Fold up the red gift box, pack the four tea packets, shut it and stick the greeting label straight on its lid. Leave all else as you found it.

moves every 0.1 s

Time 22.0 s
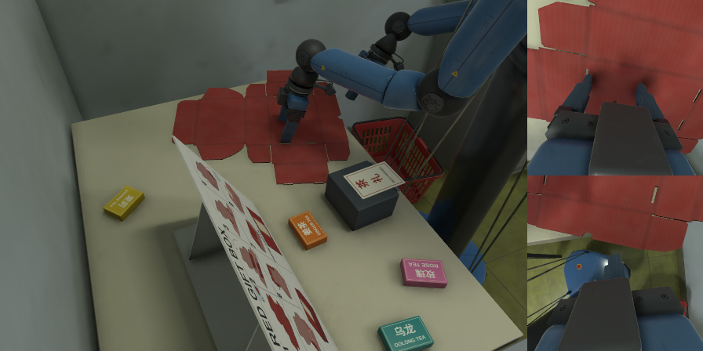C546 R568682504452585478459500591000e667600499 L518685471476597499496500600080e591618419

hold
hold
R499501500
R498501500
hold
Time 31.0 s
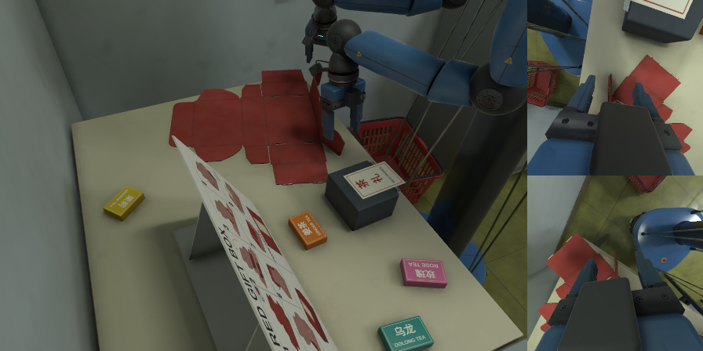C546 R549667528509598519592499460071e623605512 L552666445509598482412499452070e608606404

L500500500
hold
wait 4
R501500500
hold
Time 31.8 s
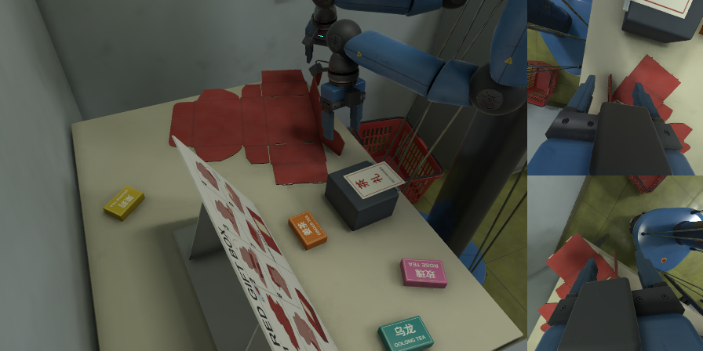C546 R549667528509598519592499460071e624605512 L552666445509598482412499452070e608606404

R501499500
hold
hold
R499507500499502505492 L502506502500497504492
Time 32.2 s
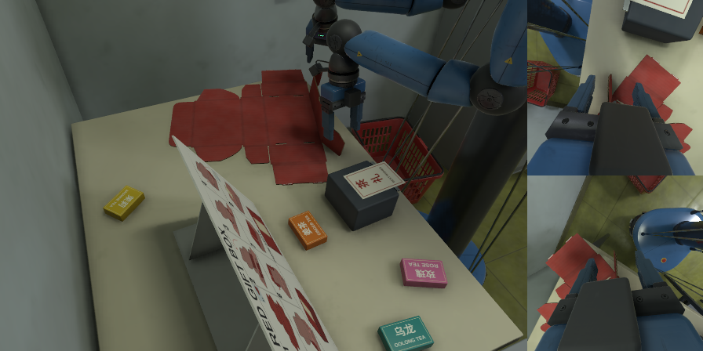C546 R549667528509598519592499460071e624605512 L552666445509598482412499452070e608606404

R498514500499504510500 L504513503500493507500
R498517500499504509500 L504518503500493507500
R497517500499502506492 L502518502500495506492
R498515500 L500516501500498504492
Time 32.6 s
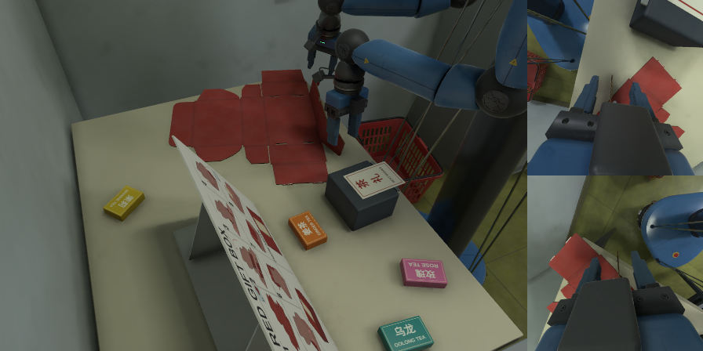C546 R548674528498598518589510456056e628604512 L554673446501598482417491445058e610606402

R498511500500500501492 L499512501500499501492
R499505500500500501500 L498506500500500500492
R500501500500500501492 L499502500500500500492
L501500500500500500492
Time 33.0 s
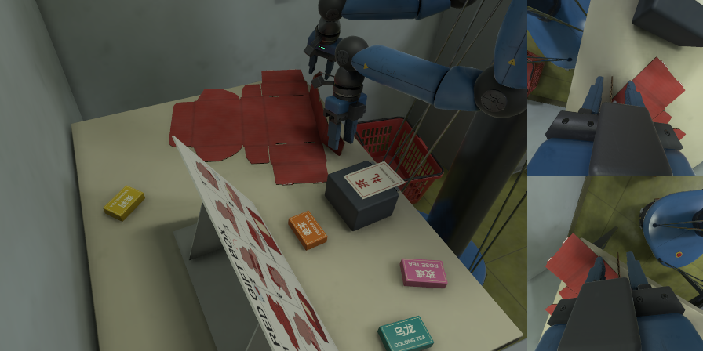C546 R548677528497598517589511456040e628604512 L553677446500598482418490444042e610606402

R500499500500500500492 L501499500500500500492
L500499499500500500492
R500500500500500500492 L500500500500500500492
L500500500500500500492
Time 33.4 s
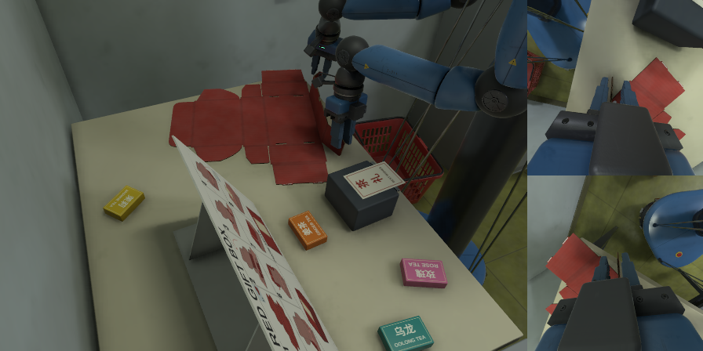C546 R548676528497598517589511456024e628604512 L553676446500598482418490444026e610606402

R500500500500500500492 L500500500500500500492
L500500500500500500492
R500500500500500500493 L500500500500500500492
L500499500500500500494
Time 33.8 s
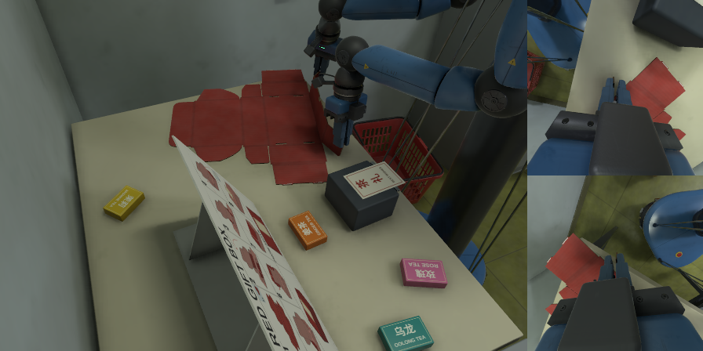C546 R548677528497598517589511456007e628604512 L553677446500598482418490444010e610606402

R500500500500500500497 L500499500500500500496
L500500500500500500497
R500500500500500500497
hold
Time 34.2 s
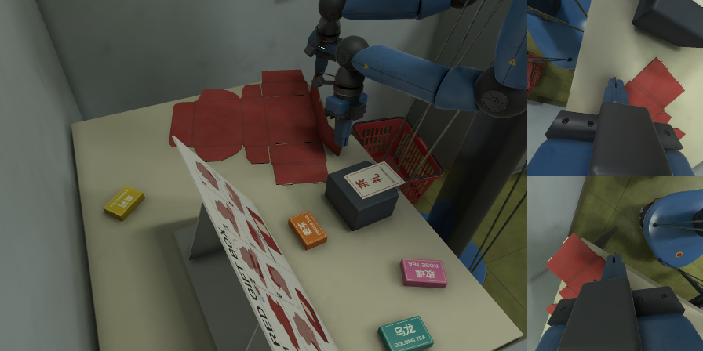C546 R548677528497598518589511456002e628604512 L553676446500598482418489444002e610606402

R500500500500498500500 L499500500500502500500
R495499501501490500500 L495500498499510500500
R490498502503480500500 L490499496498520499500
R483498502504467500500 L484498495496533499500
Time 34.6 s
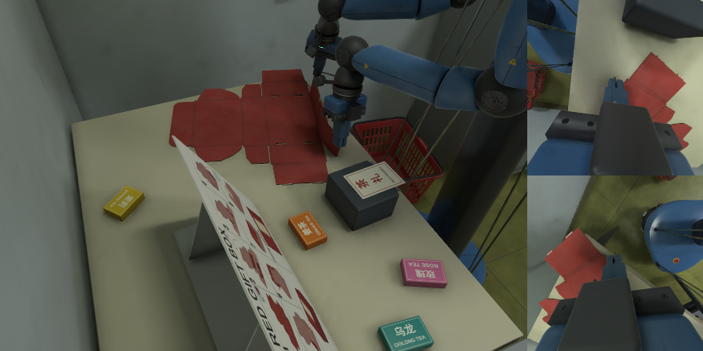C546 R546676529494598519595512470002e627604512 L551676445497598480410489457002e610606402

R478498501505456500500 L478498496495544500500
R476497496506451501500 L475498500495549500500
R476497492506450501500 L475498505495550499500
R477497487506450500500 L476498510495551499500
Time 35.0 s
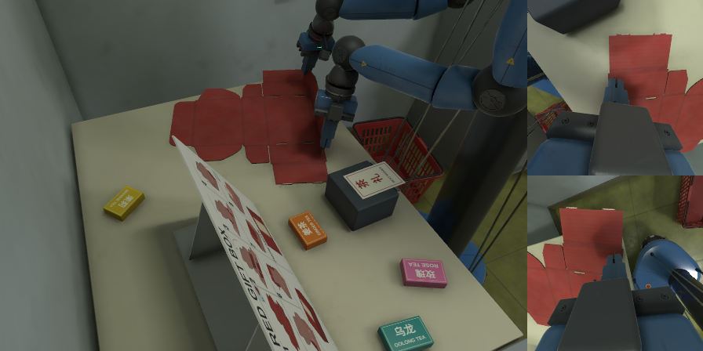C546 R536675529480596519591512539002e626604512 L541675444483596478404489525002e609606403

R479497483506450500500 L478498514495551499500
R483498480505451501500 L481499518495550499500
R487498478505451501500 L484499521495550499500
R491499476506451501500 L488500524495550499500
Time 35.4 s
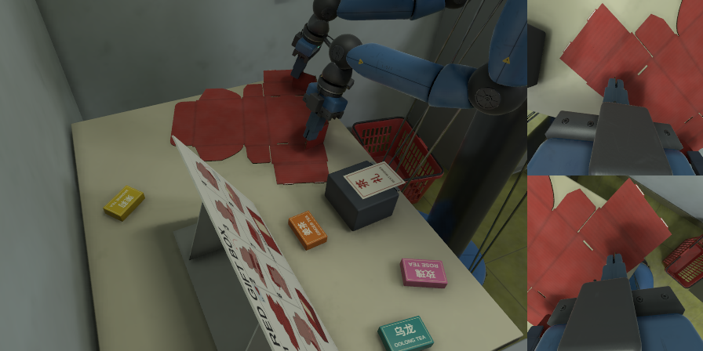C546 R528674521470595507540505592002e625605512 L532674451471595488448495585002e608606404

R495499475506451501500 L492500525495550499500
R500499474505451502500 L497501526495550499500
R504500475505451502500 L502501525494549499500
R508500477506451502500 L507502524494549499500
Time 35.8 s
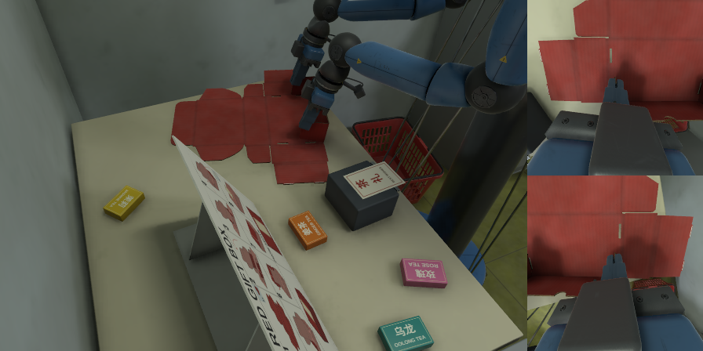C546 R527674511469595494476498597002e625605513 L530674460467595501512502599002e607606405

R512501480506451501500 L511503522494549499500
R517502483506451501500 L515503519494549498500
R519502486506452501500 L517503516494548498500
R517502492505461501500 L516503510495539499500
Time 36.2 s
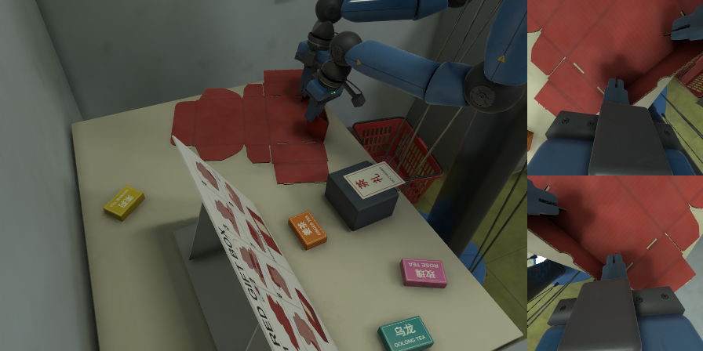C546 R535675501478596481413490548002e626604513 L536674471476596517580510558002e606606406

R512501496503472500500 L513503505496528499500
R506501499502485500500 L508502501497515499500
R501500501
hold
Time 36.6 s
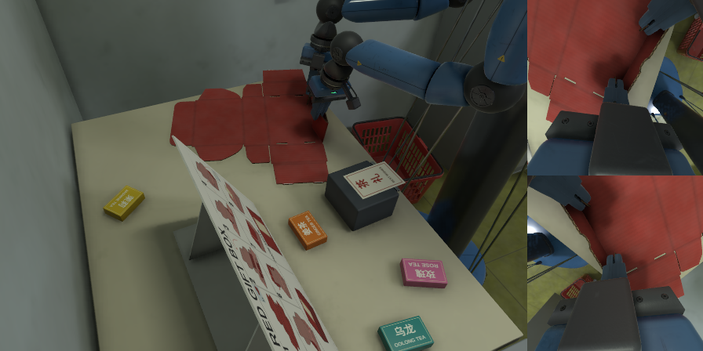C546 R538675500483596479403488523002e626604513 L540675473481596520593511535002e606606406

hold
hold
R499500502500502500500 L500501497499498499500
R496499503499508500500 L497501496500491500500
R492499506498517500500 L493500493501482500500
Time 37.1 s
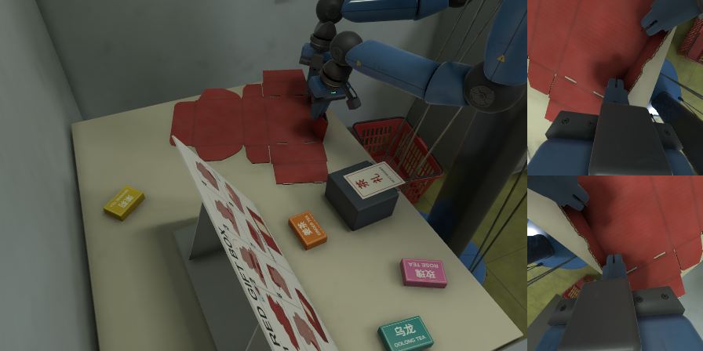C546 R537675500482596479405489528002e626604513 L539675473479596519591511540002e606606406

R486498509497530500500 L488500488502470499500
R482498514495541500500 L485499484504460499500
R482498518495545500500 L486499480504455500500
R485498520494546500500 L488500477504454500500
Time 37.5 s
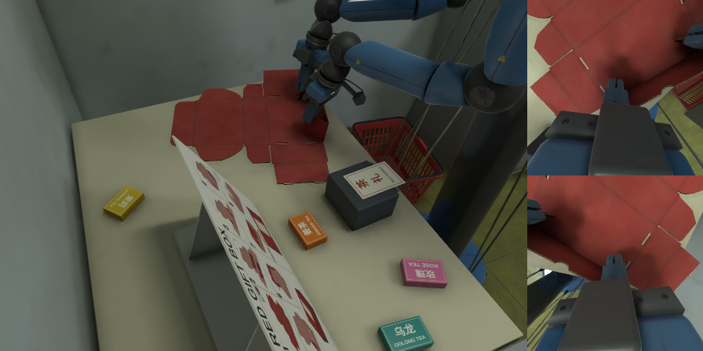C546 R530674505473595485433493574002e625605513 L533674468471595512556507582002e606606405

R488498522494546500500 L492500476504454500500
R491499522495544500500 L496500476504456500500
R495499518496535500500 L498501480504465500500
R498499513497524500519 L499501486503476500519
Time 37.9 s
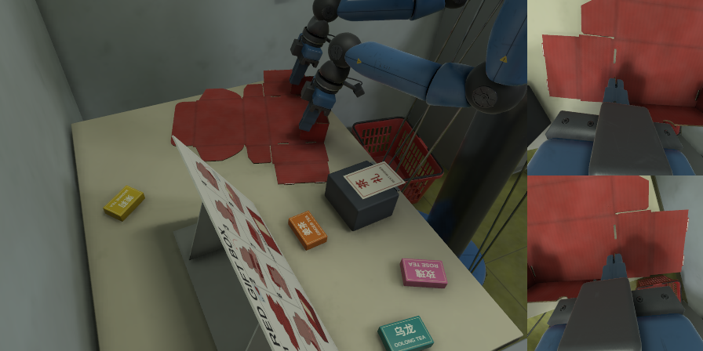C546 R527674513468595497490500599002e624605513 L530674458468595499498500600002e607606405

R499499507499512501500 L500501493501487500500
hold
R499500500500500501500
hold
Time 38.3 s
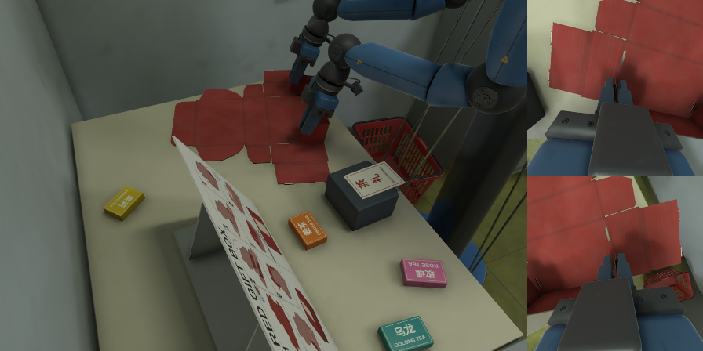C546 R526674515467594500501501600020e624605512 L531674457468595496486499599019e607606405

L499499500
R501498500500500500503 L500498500500500500503
R501493500 L501493500
R501487500500500499508 L500487500500500499508
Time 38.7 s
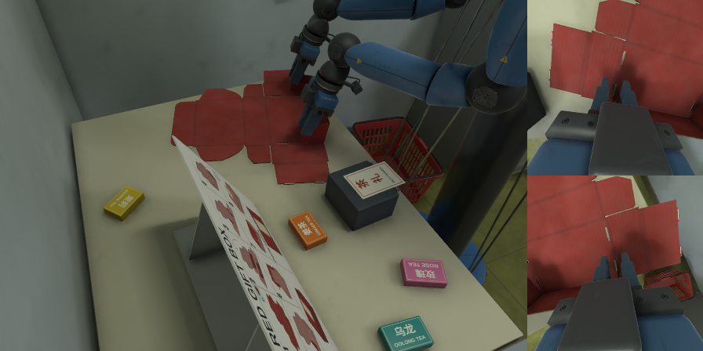C546 R526672515467594499501501600024e625605512 L530673457468595496486499599024e607606405

R496483502499499497500 L496482498501501497500
R488482504499498494507 L489481495502502494507
R474489507498497488500 L475489489503503488500
R462499510497496483505 L463499485504504484505
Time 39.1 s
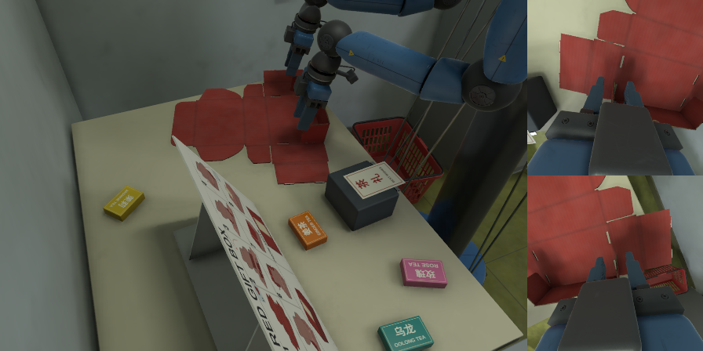C546 R521666517477597497498503600039e614606513 L525666454478597500489498599039e603606408

R456507512498496482500 L459507483505504483500
R457513513498496484500 L460514482504503485500
R464522512498497490500 L466523483503502491500
R473529510499499496500 L474530485501501496500
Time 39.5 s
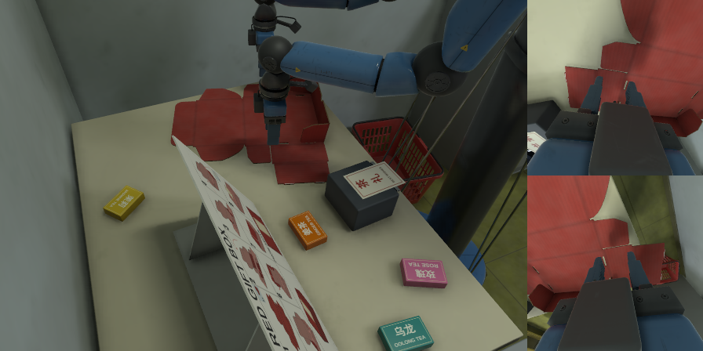C546 R503672522499600492494508600044e582601517 L508672447499600507493493600044e583602414

R482527508 L484527488
R489519506 L490518493
R495510503 L495509497
L498503499
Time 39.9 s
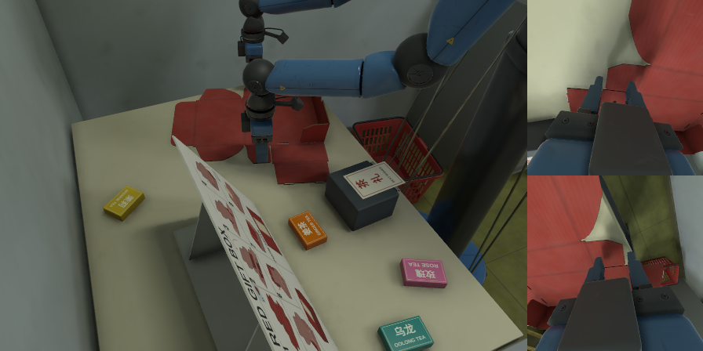C546 R497681525500600492494508600044e571596519 L502681443500600507493493600044e575599416

hold
hold
hold
hold
L501499501
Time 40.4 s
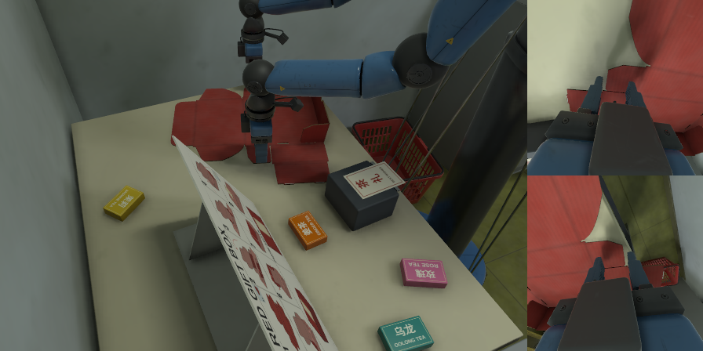C546 R497681525500600492494508600044e572596519 L502681443500600507493494600044e575599416

hold
hold
hold
R502507499 L502507502
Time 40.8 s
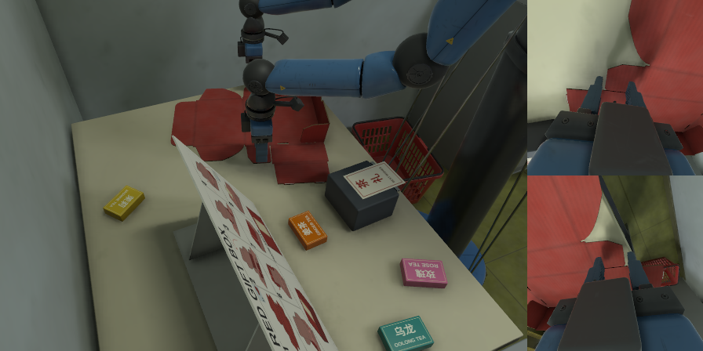C546 R497681525500600492494508600044e572597519 L502682443500600506493494600044e575599416

R503513497501499499500 L503513503501500500500
R503512496 L502512505
R501508495 L501508506
R501505494 L500504506500500501500
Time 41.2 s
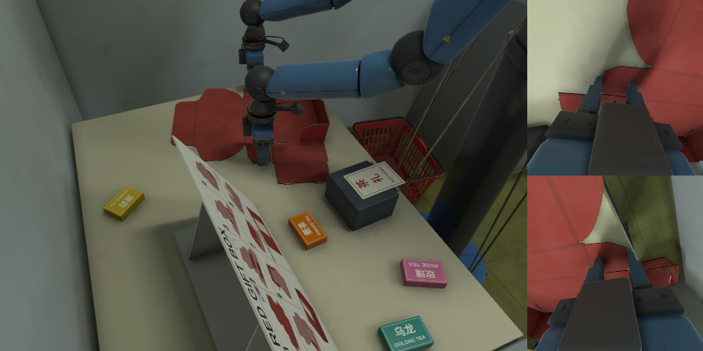C546 R498686523501600494493506600045e570596518 L503686445500600507493493600045e574599417

R501501493 L500502506
R501501493 L500501507
R501501494498500500500 L500501506503500500500
R500498494493500500500 L500498506507500500497
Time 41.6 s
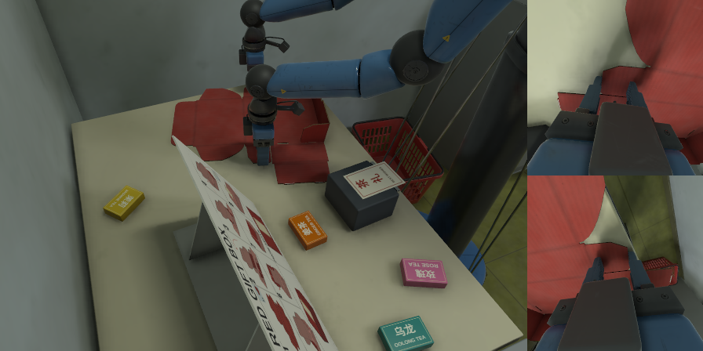C546 R498686523500600495493505600047e570596518 L503686445499600506493494600047e574599417

R501494494487500499500 L500494506513500501497
R501490494481500499508 L500490505519500501500
R502488494477500498500 L499486505523500502497
R502486493477500498500 L499484507523500502500
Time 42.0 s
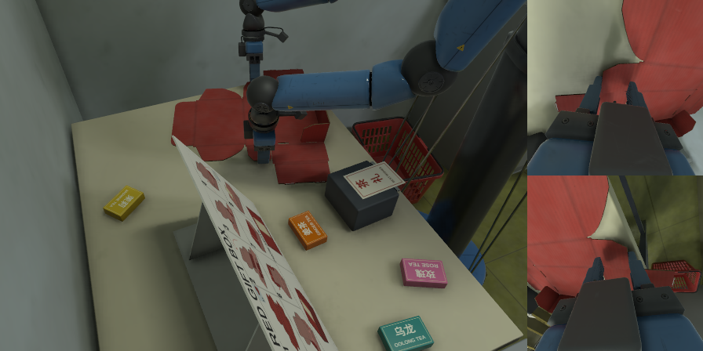C546 R498681523502595469494531595047e568594523 L503682445498595532493468595047e578601412

R502484491481500498500 L499483509519500502500
R502482486488500499500 L498481513513500501500
R502481480493500499500 L498480519
R503485475 L498483525
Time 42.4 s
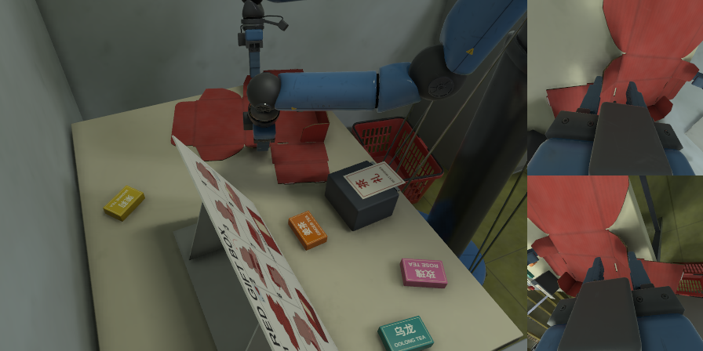C546 R498672519503591458494542590046e569594525 L503672449497590543494457590046e581602410

R503491471 L498489530
R504500468 L498498533
R504509467497499499510 L498508533502501500500
R503518467499499499500 L498518532500501499500
